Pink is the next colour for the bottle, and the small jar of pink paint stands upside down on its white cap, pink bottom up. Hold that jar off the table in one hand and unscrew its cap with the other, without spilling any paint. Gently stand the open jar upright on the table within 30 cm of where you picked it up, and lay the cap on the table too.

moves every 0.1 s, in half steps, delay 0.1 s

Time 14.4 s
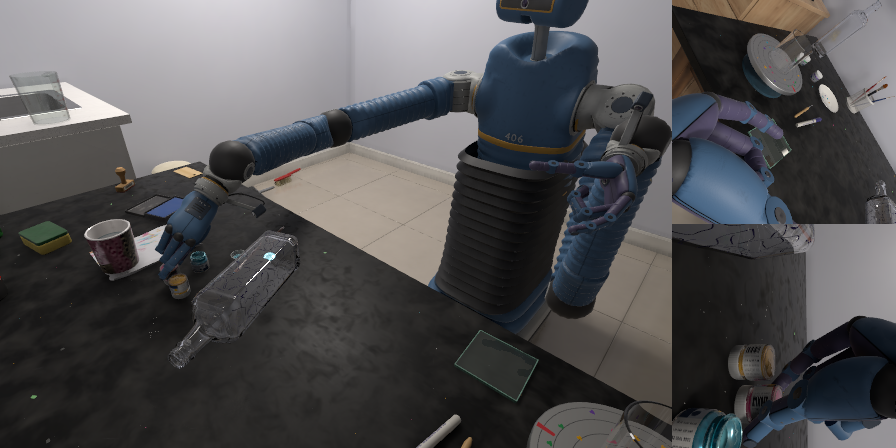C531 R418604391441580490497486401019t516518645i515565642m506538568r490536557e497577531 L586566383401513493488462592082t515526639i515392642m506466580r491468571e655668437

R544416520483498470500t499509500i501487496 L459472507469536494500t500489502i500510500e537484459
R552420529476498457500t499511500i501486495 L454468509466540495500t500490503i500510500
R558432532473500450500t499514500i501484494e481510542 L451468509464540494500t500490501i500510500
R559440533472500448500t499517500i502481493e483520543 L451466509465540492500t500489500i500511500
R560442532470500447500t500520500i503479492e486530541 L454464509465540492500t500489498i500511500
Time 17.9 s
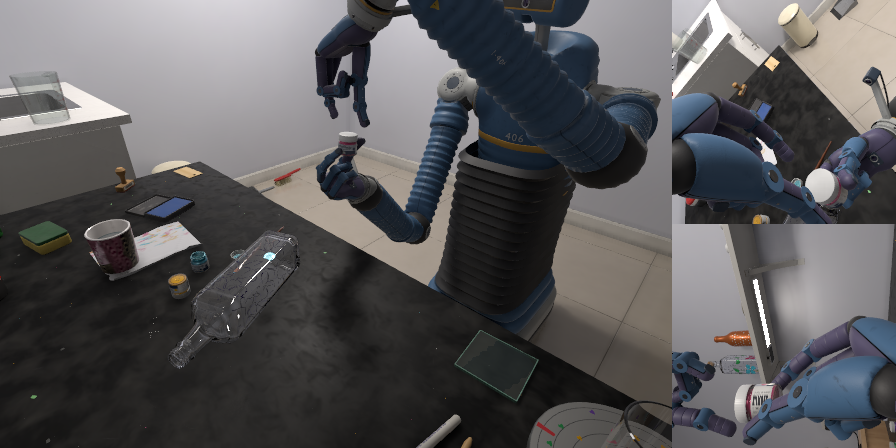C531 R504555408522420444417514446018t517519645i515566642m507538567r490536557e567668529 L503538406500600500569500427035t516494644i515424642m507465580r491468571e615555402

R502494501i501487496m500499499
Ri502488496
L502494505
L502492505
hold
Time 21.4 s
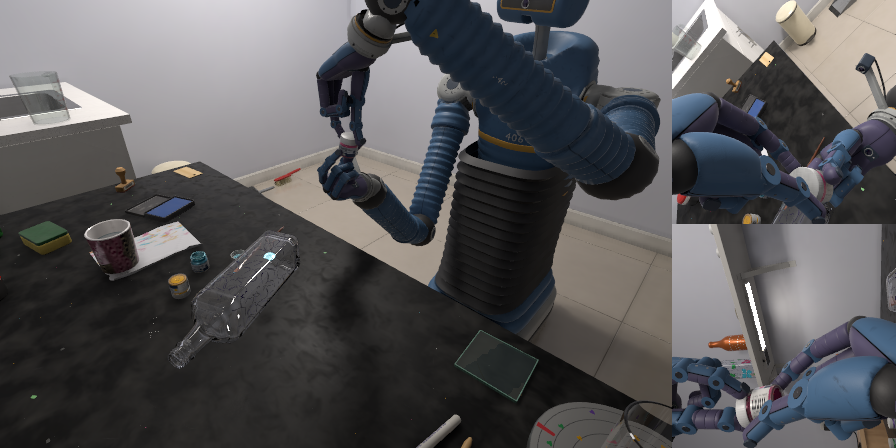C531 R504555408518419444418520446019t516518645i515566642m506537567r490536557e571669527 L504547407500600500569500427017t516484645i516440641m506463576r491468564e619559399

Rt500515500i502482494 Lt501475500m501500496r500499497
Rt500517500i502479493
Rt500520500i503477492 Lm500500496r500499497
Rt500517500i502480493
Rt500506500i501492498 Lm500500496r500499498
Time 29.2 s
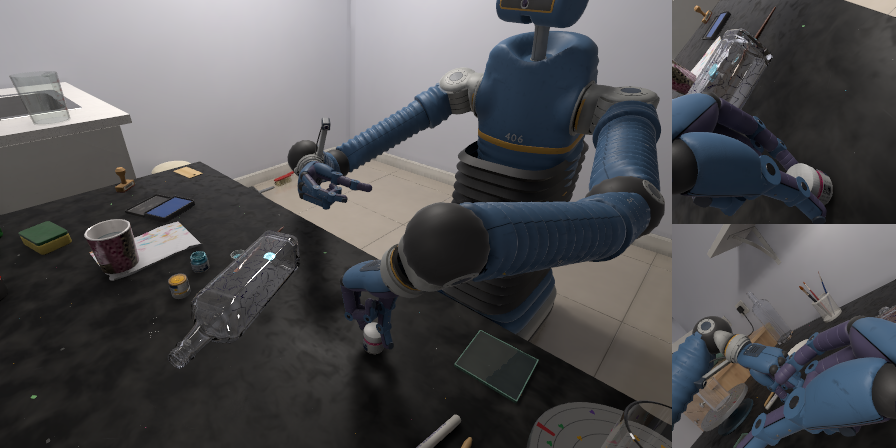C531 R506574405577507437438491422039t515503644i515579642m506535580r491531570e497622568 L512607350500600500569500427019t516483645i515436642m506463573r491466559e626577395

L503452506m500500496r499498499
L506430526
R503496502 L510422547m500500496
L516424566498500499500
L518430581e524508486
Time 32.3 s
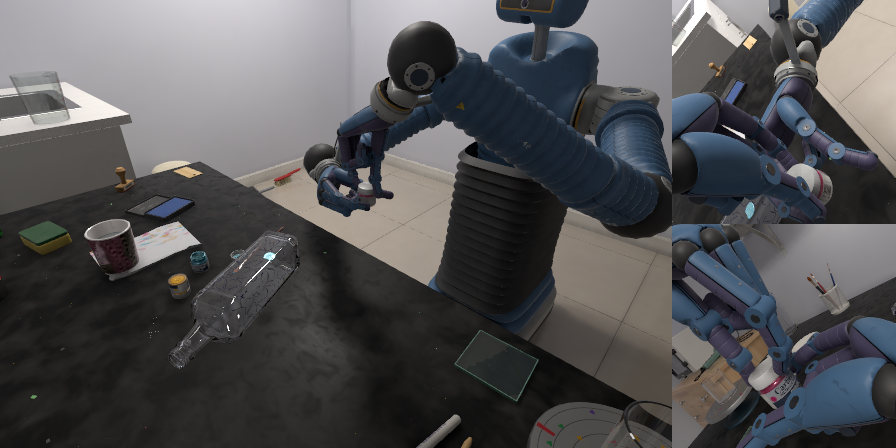C531 R516576400577509437438491422039t515503644i515579642m506535580r491531570e497621565 L512568398500600500569500427019t516483645i515437642m507463567r490464558e630574392

R504496500
Rt499504500i500495500
Rt499505500i500495500
Rt499505500i500495500
Rt499505500i500495500
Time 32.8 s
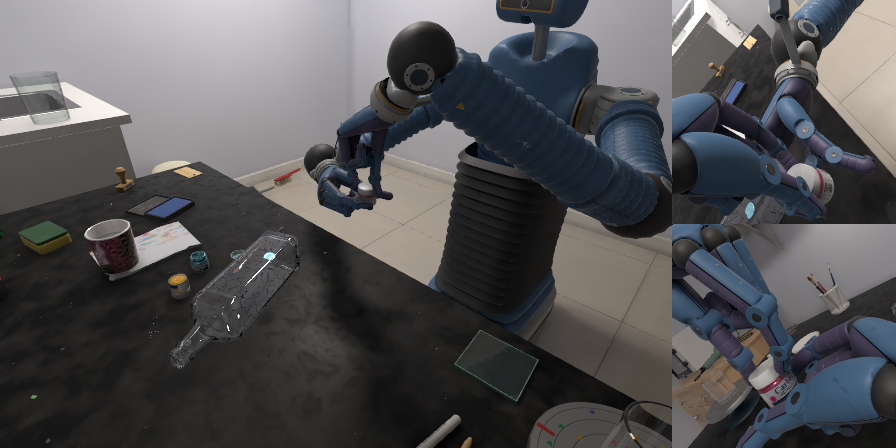C531 R516576400577509437438491422029t516509644i515571642m506535580r491531570e497621564 L512568398500600500569500427019t516483645i515437642m507463567r490464558e630574392

Rt499505500i500501500
Rt499505500
Rt499505500
Rt499505500
Rt499505500
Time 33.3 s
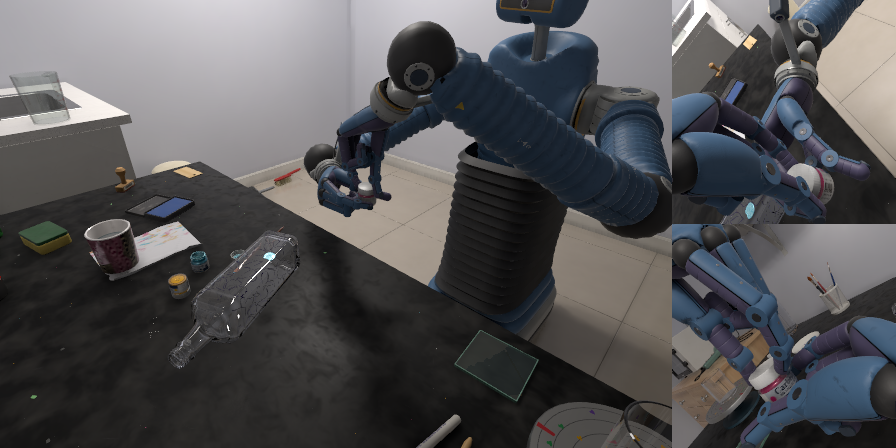C531 R516576400577509437438491422024t516515644i515572642m506536580r491531570e497621564 L512568398500600500569500427019t516483645i515437642m507463567r490464558e630574392

Rt499505500
Rt498505500
Rt499505500
Rt499505500
Rt499505500
Rt499505500
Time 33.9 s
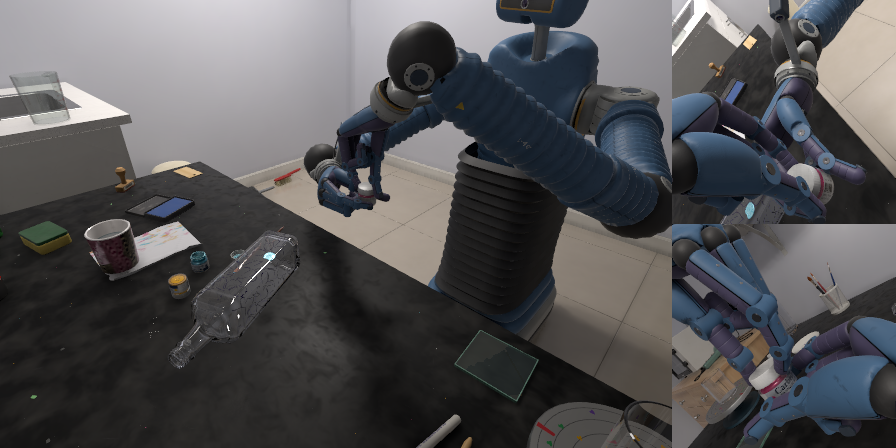C531 R516576400577509437438491422019t516520645i515572642m506536580r491531570e497621564 L512568398500600500569500427019t516483645i515437642m507463567r490464558e630574392

Rt499506500i500493498m500499499r500500499
Rt499513500i501486496m500499496r500500496
Rt500519500i502481495m500500496
Rm501500496r500500496
Rt500517499i501482495m501500496r500501496
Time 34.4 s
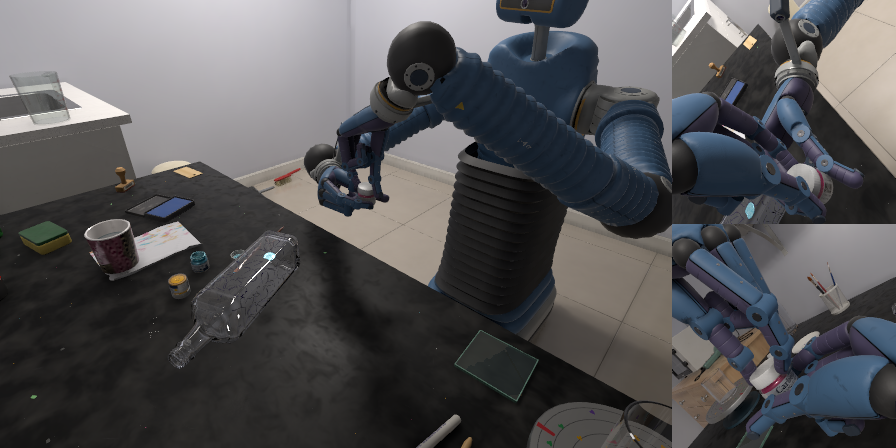C531 R516576400577509437438491422013t516525645i515569641m506536578r491531567e497621564 L512568398500600500569500427018t516483645i515437642m507463567r490464558e630574392

Ri501481495 Lt498484500i502517494
Rm500500496r500501497
R503496499r500501497
hold
R504496500m501500496r500501497
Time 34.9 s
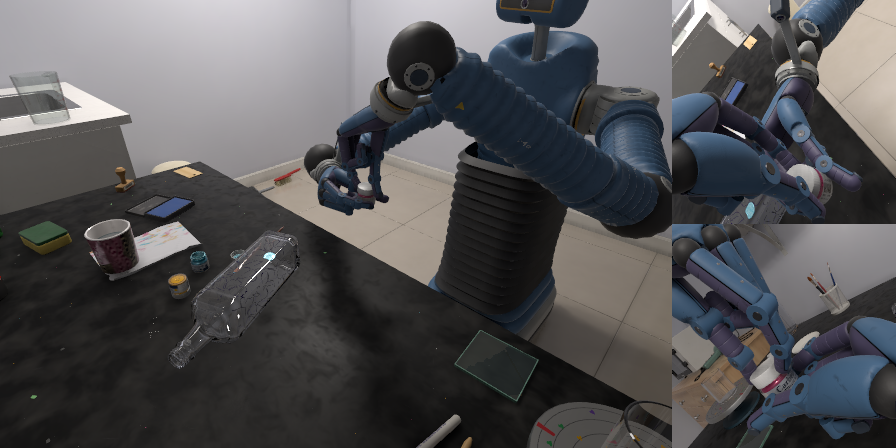C531 R516576399577509437438491422011t516527645i515569642m506536576r491533562e497621564 L512568398500600500569500427019t516483645i514437642m507462567r490464558e630574392

hold
Rm501500496r500501498
Rr500502499
Lt499492501i501509498m500500499
Lt500499500i500501500m500500499
Lt500501500i500499500m500500499
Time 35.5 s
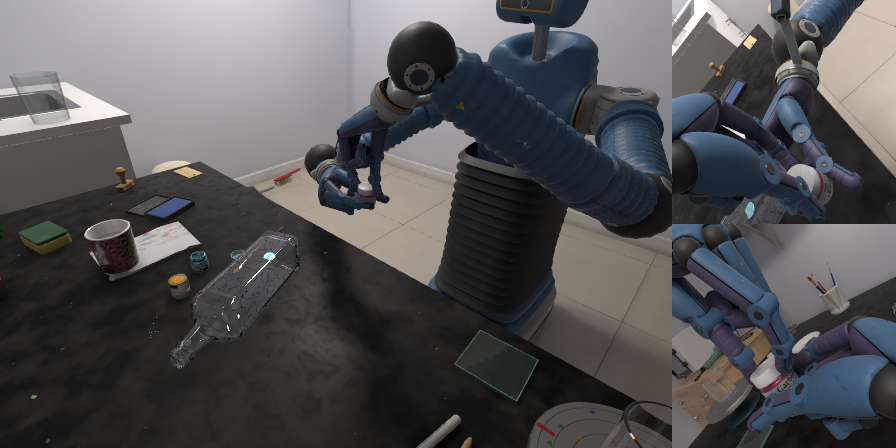C531 R516576399577509437438491422011t516527645i515569642m507537574r491535558e497621564 L512568398500600500569500427019t516484645i514437642m507462567r490464558e630574392

Lm500500499
Lt499501500i500500499m501500500
Li500499500m501500500
Lt499505500i500495500m500500501r500500501
Rt499514499i501482495m500500496r499500499 Lt499509499i501490500m500500502r500502505
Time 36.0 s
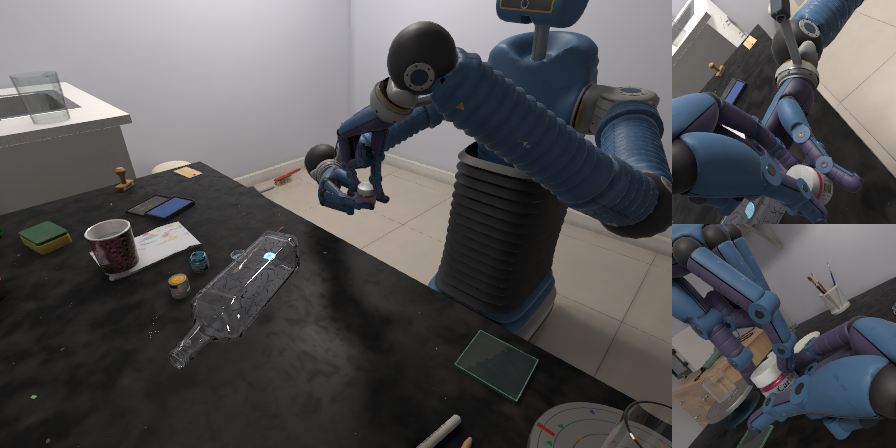C531 R516576399577509437438491422011t516528645i515569642m507537574r491536558e497621564 L512568398500600500569500427023t516486644i514434642m507462567r490464558e630574392

Li501492500m500503506r500502506
Lt499503499m500501505r501502507
Lt499499500m500502508r501502506
Rm500500496 Lr501502505
L502486501499502502500t499501500i500498500m500502505r500502504
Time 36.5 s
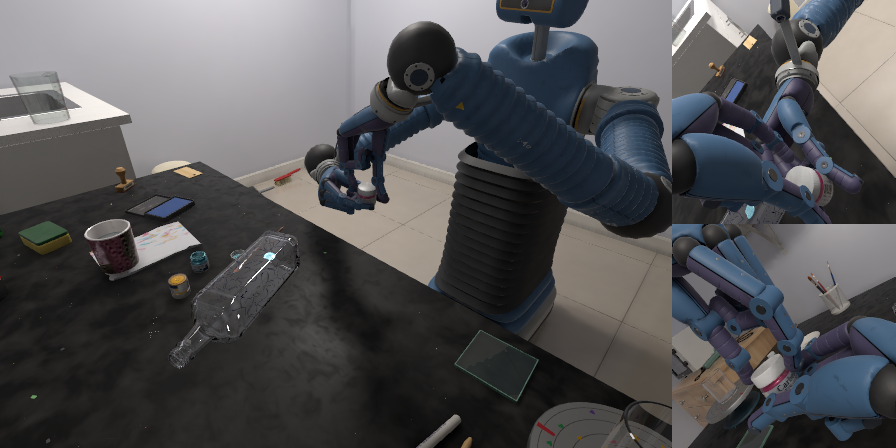C531 R516576399577509437438491422010t516528646i514569642m506537573r490536557e497621564 L512568398500600500569500427034t515493644i515425642m507464574r491467567e630574392

L504470500500502504500m500501504r500501502
Rm501500496 L508464498501510519500t500503499i500496500m500501504
L513476493503524540500t500503499i500496500m500500503
L518490489505534553500
L519496487504538558500e537576491
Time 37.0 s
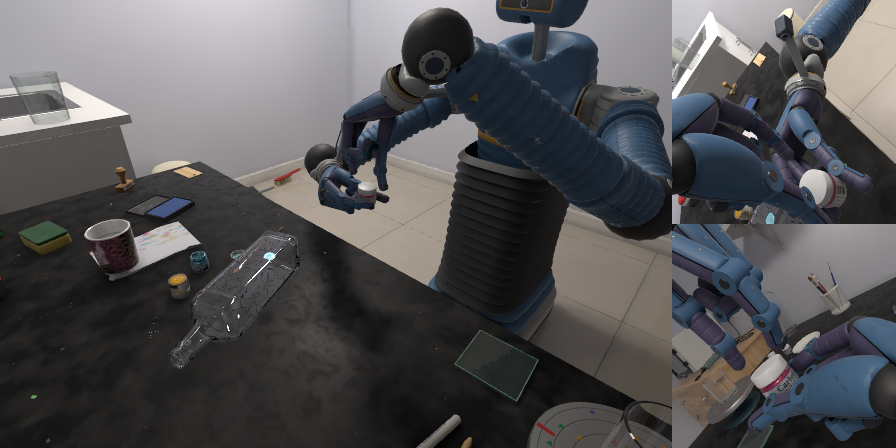C531 R516576400577509437438491422010t516528646i514569642m506537570r490536557e497621564 L512562397485599501561510422037t516495643i515421642m507465579r491469570e633577391

L517496486504538558500t499502500m500501501
L517496486506536559500
R502494501499496502500 L514498487506536559500
R500496500499494502500 L512502486504538558500m500500501
R499498502498490499500 L510506487504538558500
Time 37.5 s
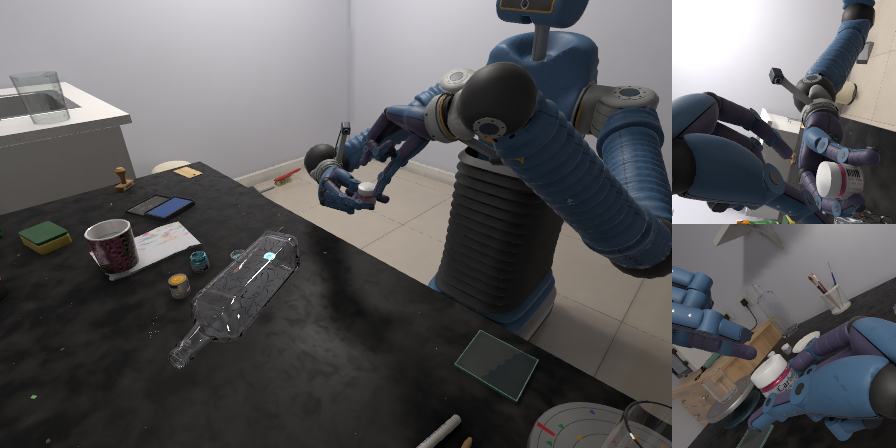C531 R516576399578509438439491422010t516528646i514569642m506537570r490536557e497621564 L514561394439577518518536408040t516498643i515420642m506466580r491469570e641597390

R499498502498488499500 L508512486506538559500
R499498502498486499500 L508518486504536558500
R499496502497486498500 L506522490504536558500
R499496502497486498500 L504524489504538558500
R499496502497486498500 L501524489504538558500
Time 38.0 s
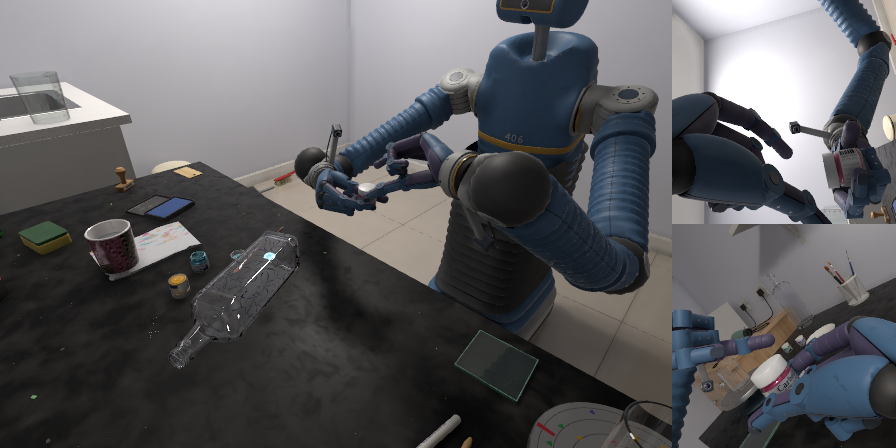C531 R516576400584507447448490415010t516528646i514569642m506537570r490536557e501625559 L515563392419536545467535412040t516498643i515420642m506466580r491469570e636612399

R502494501498486499500 L500522491503536557500e457482519
R501496503497488501500 L498522492504536555500e464460507
R502494501497492501500 L500516491502530545500e468450500
R502500501498496499500 L499510497501520531500e476458498
R501496503 L500502500501512519500e496454482
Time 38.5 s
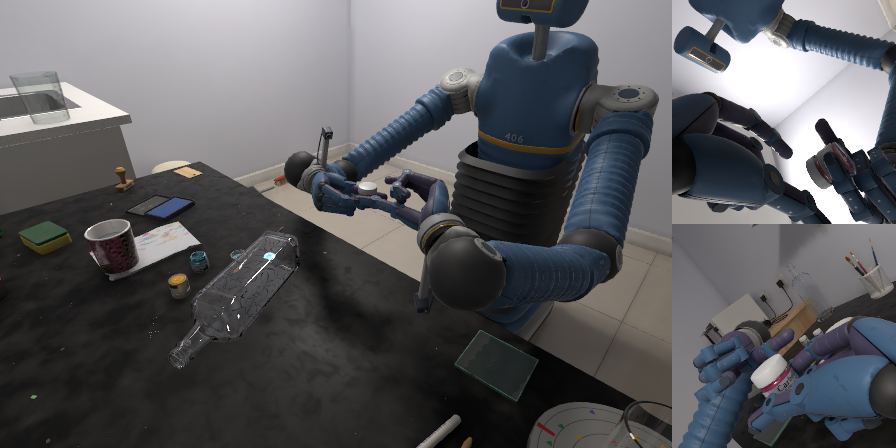C531 R516576400590505456457488410010t516528646i514569642m506537570r490536557e504627553 L515567389430494571428511431040t516498643i515420642m506466580r491469570e626609403

R501496503500498500500 L499500502498510515500e511436467
R502494501500496500500 L501502498499508513500e520424461
L503502495500504509500e509442475
R502498501t498513499i502483496
hold
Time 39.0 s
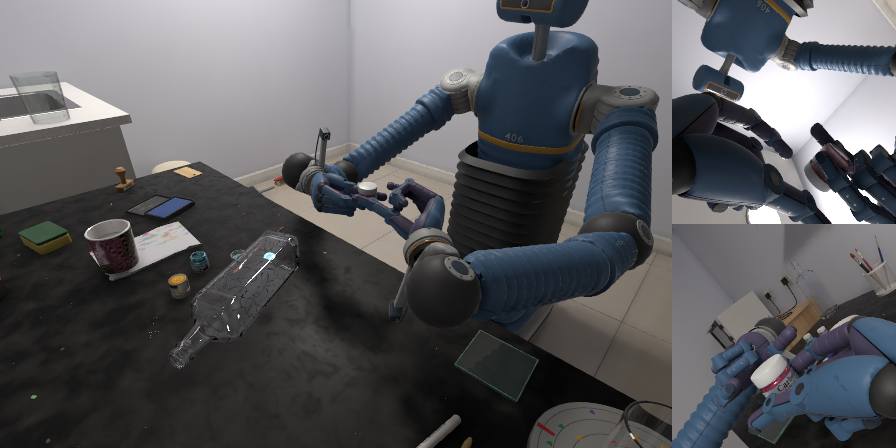C531 R516576400591505458459488409010t516528646i514569642m506537570r490536557e504627552 L515568389438484577422500438040t516498643i515420642m506466580r491469570e630595396

hold
Ri502481494m500500497
hold
L502494505
R501496503t499512498i502483495
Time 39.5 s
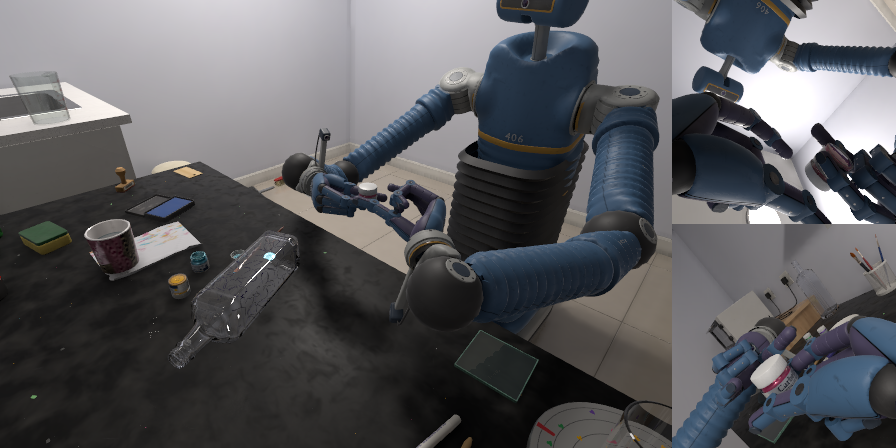C531 R516576400591505459459488409010t515529646i515570642m506537570r490536557e504627552 L516568389438484577422500437040t516498643i515420642m506466580r491469570e631595395

hold
L501496503
hold
hold
L495498518500502500500
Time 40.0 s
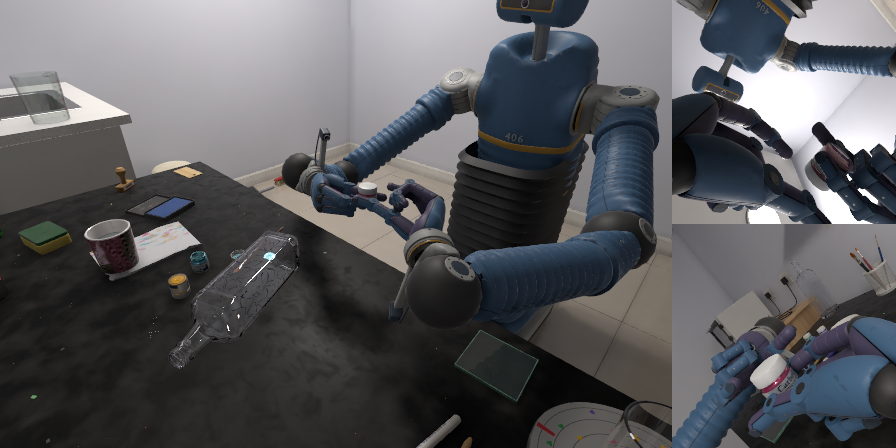C531 R516576400591505459459488409012t515527645i516570642m506538569r490536557e504627552 L515568389438484577422500438040t516498643i515420642m506466580r491469570e631595395

R501496503503500499500 L486498533e471520523
L476500542e464530532
R499494502503500499500 L475502541e464526532
R502492501503500499500 L477498533e467508525
Rt501514499 L485498519
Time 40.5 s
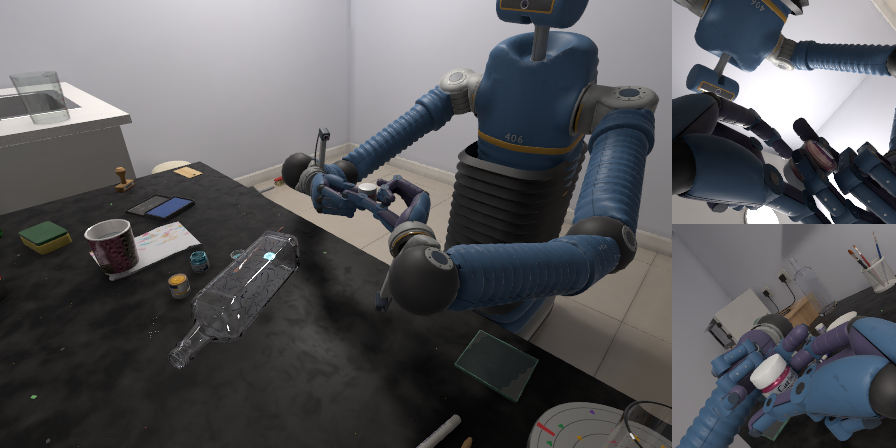C531 R516576400591505459459490409012t515527645i516570642m506538569r490536557e504627553 L511569397439484578421500438040t516498643i515420642m506466580r491469570e626601400

R503496502502500501500 L492500509
L497500505501500498500
L501498503
Lt501499500i500501500
Lt501496500i500505500
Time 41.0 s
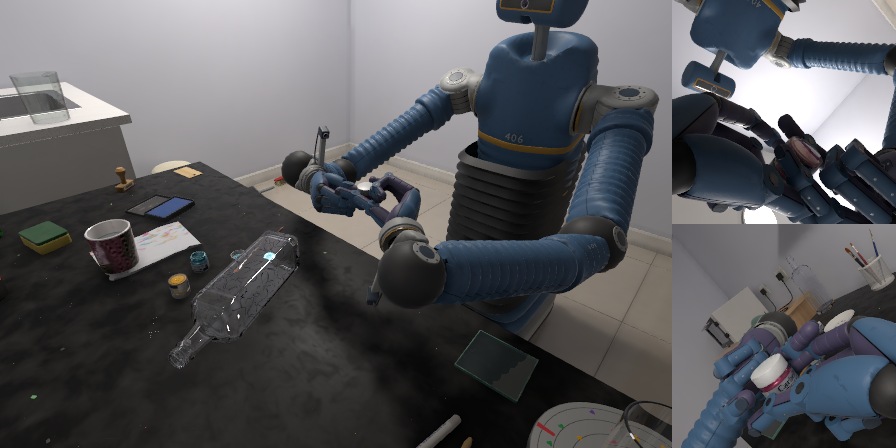C531 R516576401591505458459492409012t516527645i515570642m506538569r490536557e503626553 L508569399439484578421500438040t514498643i515420642m506466580r491469570e624601401

hold
Lt501495500i500505500
Lt501495500i500505500
L503498504t500495500i500505500
Lt500495500i500505500
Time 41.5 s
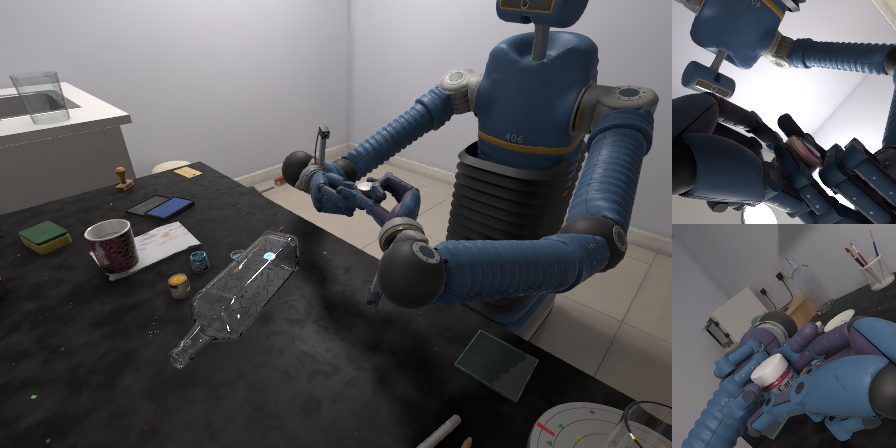C531 R516576401591505458459492409012t516527645i515569642m506538569r490536557e503626554 L508569399439484578421500438033t515493644i515427642m506465580r491469570e624601401

Lt500495500i500505500
Lt501495500i500505500
Lt501495500i500505500
R500494500 Lt501495500i500505500
Lt500495500i499500500
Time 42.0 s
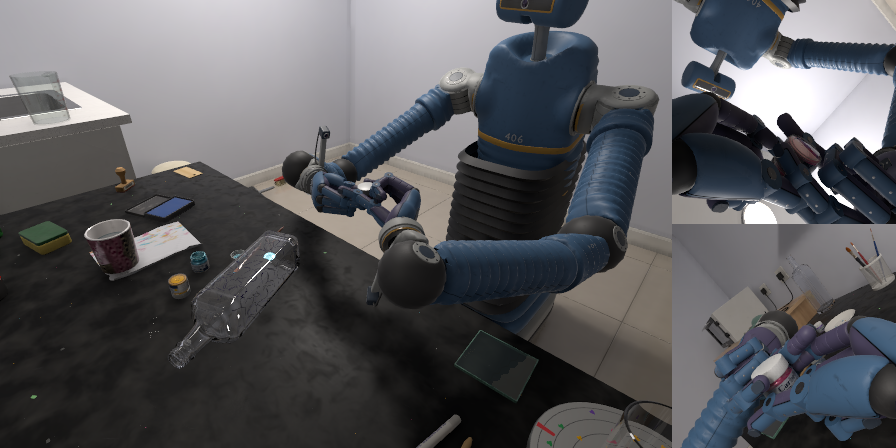C531 R516576401591505458459492409012t516526645i515569642m506538569r490536557e503626553 L508569399439484578421500438026t515490644i515434642m506464580r491469570e624601401

Lt500495500i500499500
Lt500495500
Lt500495500
hold
Lt500495500
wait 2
Lt500495501i500505499m500502500
Lt501488501i501512496m500502497r500499497
Lt501480501i502518494m500500496r500500496
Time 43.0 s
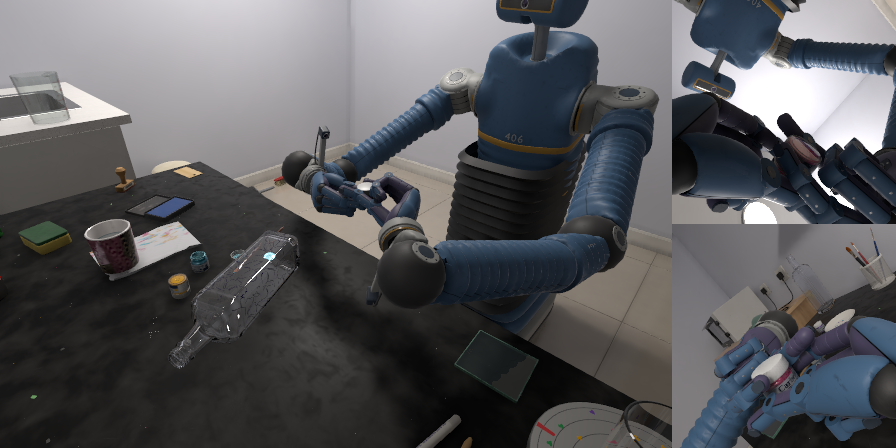C531 R516576401591505459459492409012t516526645i515569642m506538569r490536557e503626553 L508569399439484578421500438024t515488644i515435642m506464580r491469570e624601401

Lt501480501r500500496
Rt501515499i501484496m501499497 Lt501480501i501516495m501500496r500499496
Lm501500496r500499496
Lt501484500i501517494
Lm500500496r500499497
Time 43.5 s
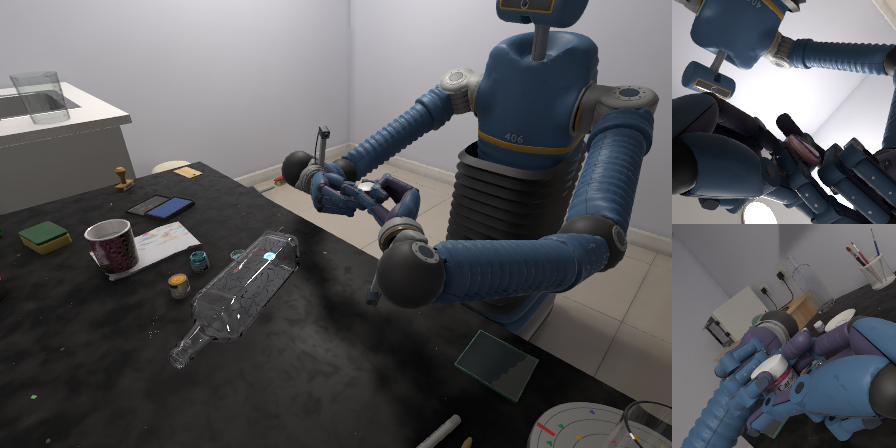C531 R516576401591505459459492409012t517527645i515569642m507537568r490536557e503626553 L508569399439484578421500438016t515482646i515438642m506463576r491467564e624601401

hold
Lm500500496r500499497
hold
Lm500500496r500499498
hold
Lm500500496r499498499
Rt499520498i502478493m500499498r500500501 Lt502480499i503521492
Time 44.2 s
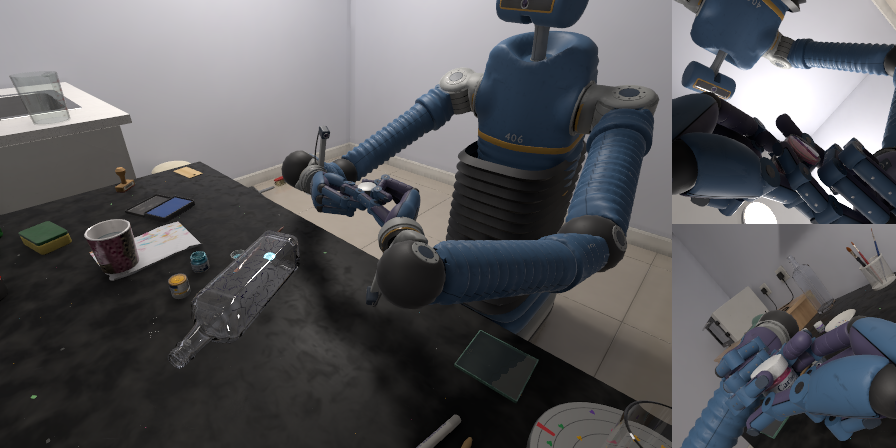C531 R516576401591505459459492409012t517527645i515569642m507537568r490536557e503626553 L508569399439484578421500438017t514482646i514438641m506462571r491465559e624601401

Rt501536495i504465486m500499499 Lt503463497i505533484m501501497
Rt502545491i505459481 Lt504454494i506539479
Ri504459480m500500498 Lt504453493i506541478
Rt501541490i504458480 L503496502500498500500i506541477m500501497
Ri505459482 L504498505500486500500t504458492i506542477e515532502
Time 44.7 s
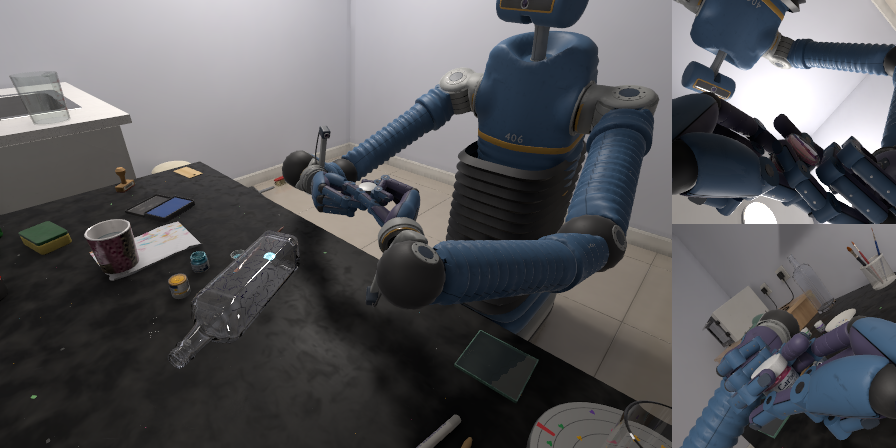C531 R516576401591506459459492409006t517532646i515569642m506537568r490536558e503626553 L508569399439484578421500438011t514476647i515439641m506461569r490464558e624601402

L507498504500472500500e537564500
L510500503502464501500e552574497
L510496503502464501500e549570502
L509496505500464500500e545570509
L509498505500462500500e545570509
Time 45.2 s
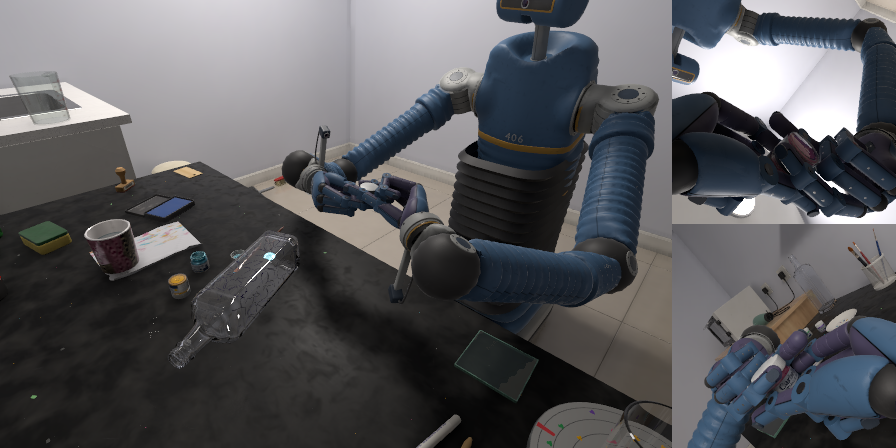C531 R516576401591506459460491409005t515534646i514570643m506538568r490536558e503626553 L508569398421485560439500421010t513475646i516439641m506461568r490464558e633614401

L509498505502462501500e553562504
L509498505502462501500t505459493i505539479m501502498e555554501
Ri506457480m501499498r500500499 L508498507502462501500t505459492i504536481e554550503
L508500507502462501500t505460492i504530485
L509500508502462501500
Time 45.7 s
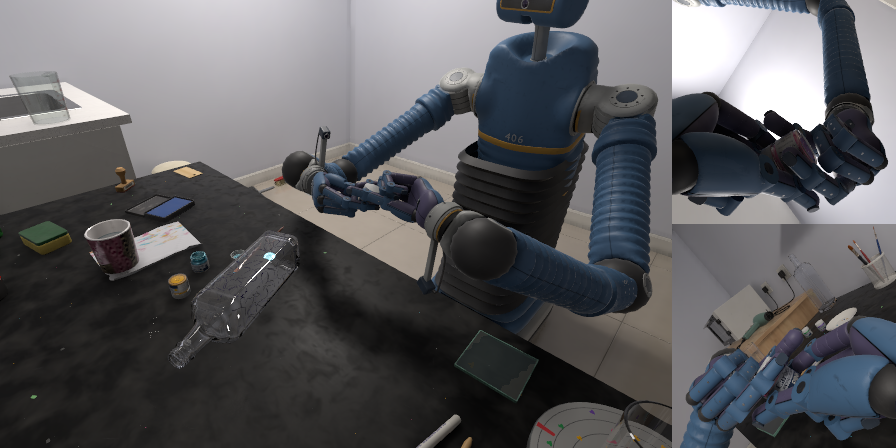C531 R516576401591506460460492409005t515535646i515571643m506538568r490536558e503626553 L508569397406485531468500405004t514473646i516446638m506461568r490464558e646627401

L509502508500462500500
L507502508502462501500
L508500511502462501500e549530502
L508500511502462501500e551522499
L509502509502462501500
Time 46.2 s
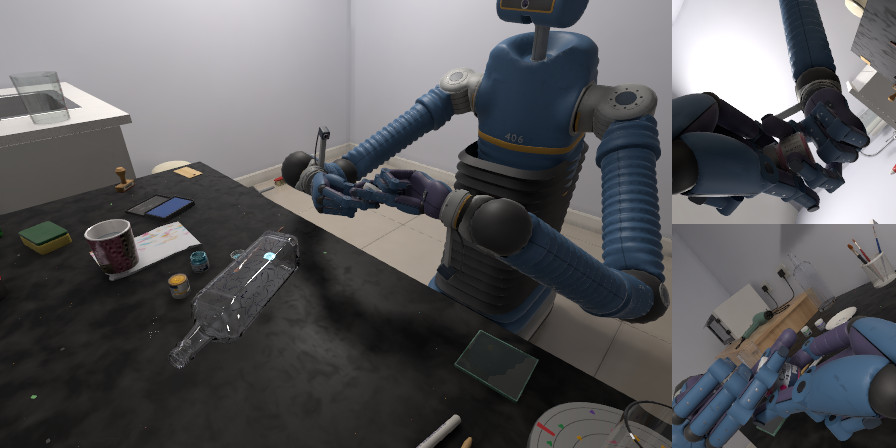C531 R516576401591506460460492409002t515536646i517568643m506538568r490536557e503626553 L508569395401485500500499400004t515472647i515446639m506461568r490464558e659635401

L508502511502462501500
L507504513500462500500
Rt505536490i502460481 L507504513500462500500
L507502513502462501500i505529486
L507502513502464501500i505527487
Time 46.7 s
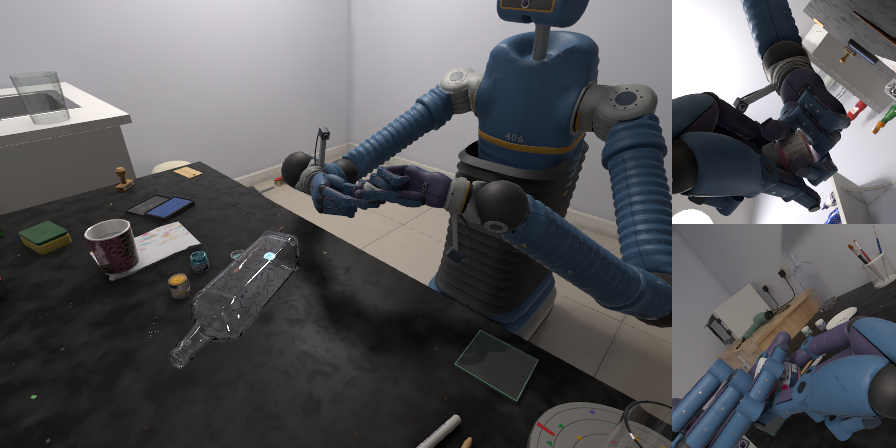C531 R516577401591506460460492409004t514535645i519568642m506538568r490536557e503626553 L509569394406485468532500405002t515472647i515448638m507462568r490464558e670635398

Rt507539491 L507502516500466500500t503460491i504525489e496528519
L507504513500476500500
Rt509539490 Lt503459491i505529484
Rt504538489i500460479
hold
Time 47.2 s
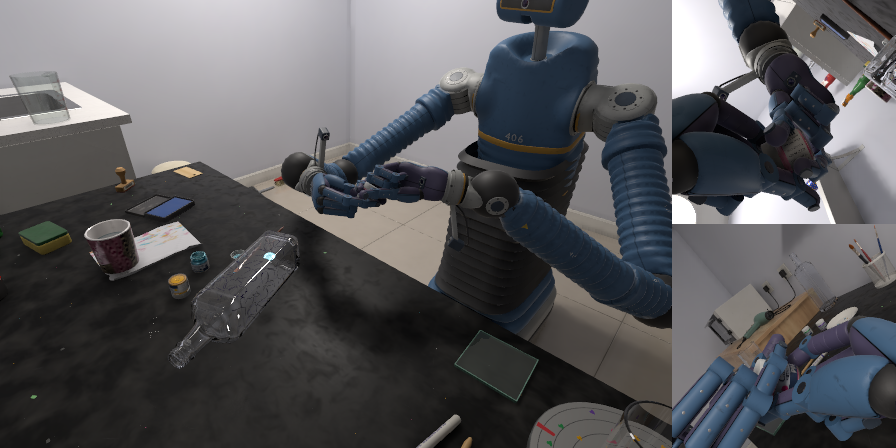C531 R516577401592506460461491408003t514535646i520567642m506538568r490536557e504626553 L510568394414485451549500413002t516472646i516448638m507461567r490464558e671636398

hold
L503504511503490502500
L504504509509482505500
L504504509512478507500
L507504508513476505500
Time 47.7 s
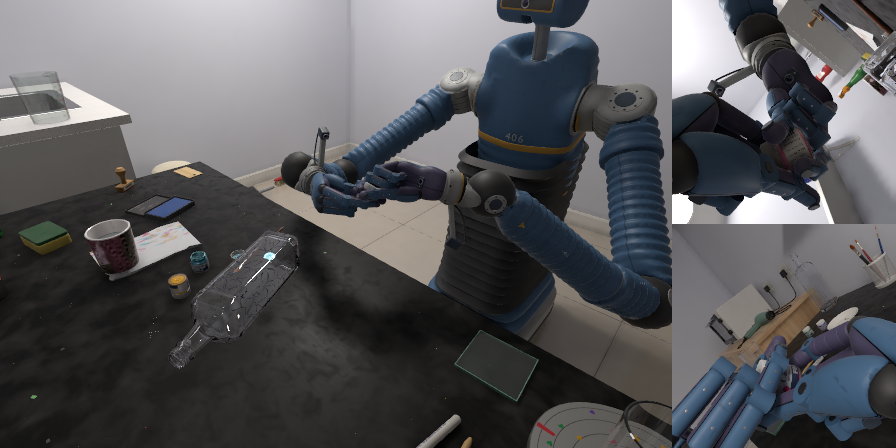C531 R516576401592506460461491408004t512534645i517567642m506538567r490536557e504626553 L510569393417485446554505416001t516471647i516449637m507461567r490464558e668641402

Ri502466484 L508504507510482503500t501463492
Lt502462491
hold
L506504506
R496490500
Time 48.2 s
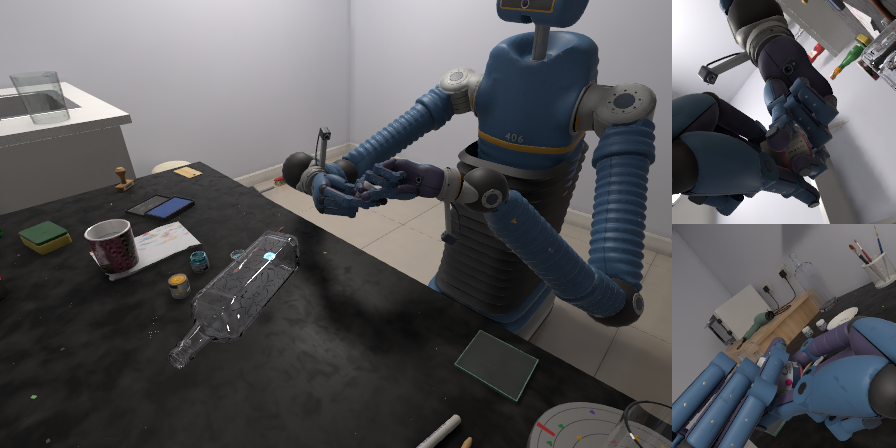C531 R517576401591506460460491409002t512534645i518562639m506538567r490536557e504626553 L511569393423486438561511422000t517470646i516448637m507461567r490464558e660651413

L506504506503492502500
L506504506510484503500
L505506507513480505500
R495488502i502468485 L505506507515478506500e451552587
L508506507515478506500e458540575
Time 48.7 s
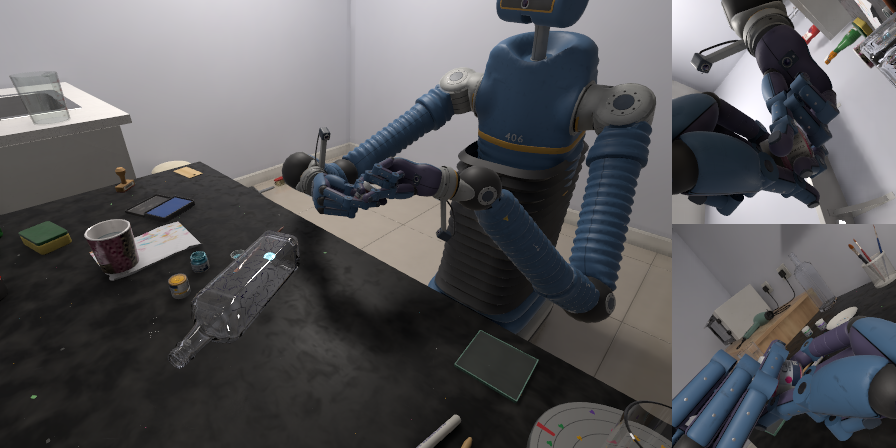C531 R517577401591506460460492409001t512534645i517562639m506538567r490536557e504626553 L511569392430489430568519429000t516470646i516448637m507461567r490464558e654657423

L509506505513480505500e466530564
Rt505540486i506468484 L505510503508486502500e483520539
R497482501 L503510504503494499500e498510515
Ri506467484 Le507506504
Rt506540485i506466482
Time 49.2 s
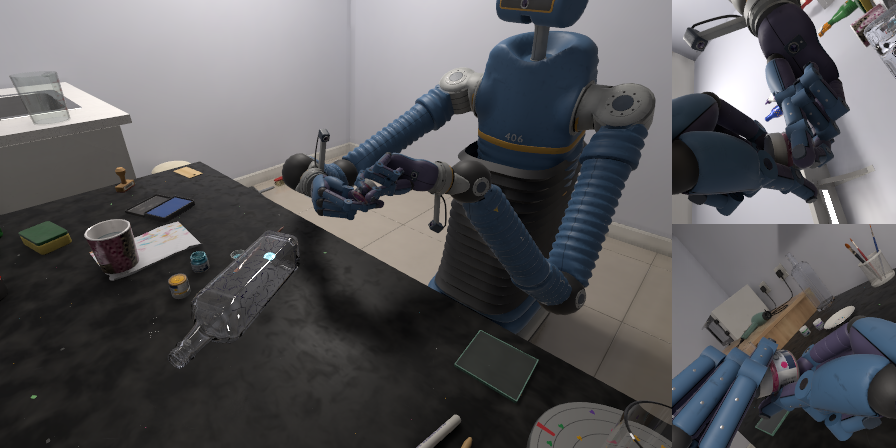C531 R516578401591505459459492409000t513544644i515553638m506539567r490536557e504627553 L512569393439493421574528440000t517465646i515446638m507461567r490464558e645663436

Rt506539486i506468483 L502510501t501469493i505530485
Rt505531491i505473488 Lt500478496i504524490r500500499
Rt504524494i504479492 Lt500486497i503519493
Rt504520495i504482493 Lt500491498i503516495
Rt503517496i502483494 Lt499493498i503515495
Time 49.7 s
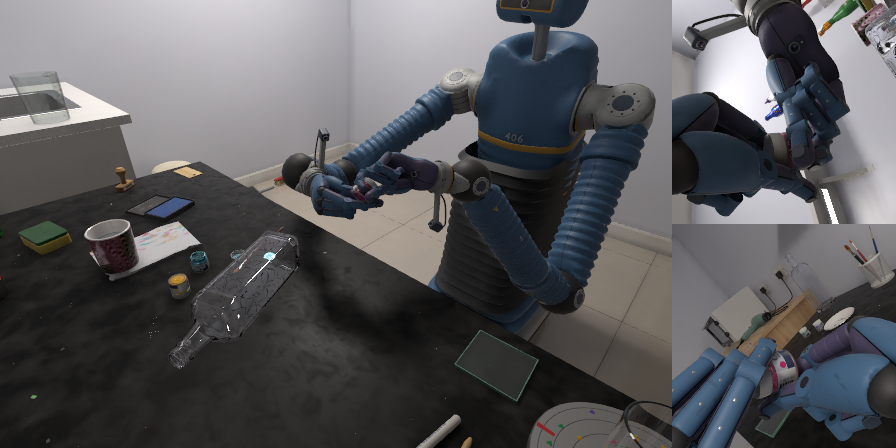C531 R516577400591505459459492409000t514543644i517554640m506540567r490536557e504626553 L512568393439493421574529440000t516466646i514444639m507461567r490464557e645663436

Rt502515497i499484494 Lt500494499i503514495
Rt503514497i501486495 Lt500495499i503513496
Rt503514497i503487495 Lt500495499i503512496
Rt503514498i503488496 Lt500495500
Rt503513498i502488496 Lt500497500i503510497
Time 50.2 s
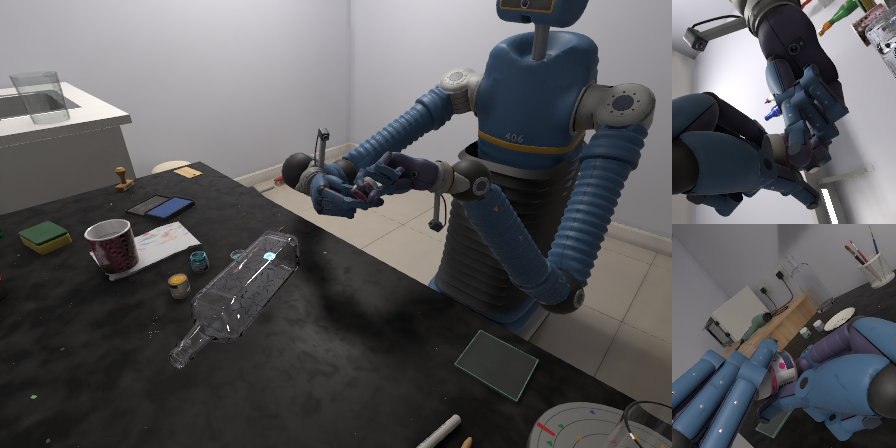C531 R516577401591505459459492409000t513539644i515554640m506539567r490536557e504626553 L512569393439493421575529440004t516471645i514442640m507461567r490464557e645663436

Lt499500500i502507498
Ri502488496 Lt499503499i502505499
Lt499504500i502504500
Ri502489496 Lt499504500r500500501
Rt502512498 Lt499503500i502506499m500502500
